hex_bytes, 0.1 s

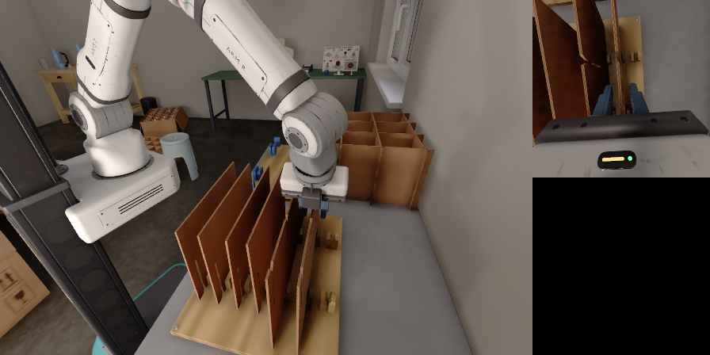R 80 329 405, 9 94 34, 96 0 -27, 28. Base. Camera 502, -3 52 86, 100 6 0

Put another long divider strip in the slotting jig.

7FE801804800800800FFF800800800
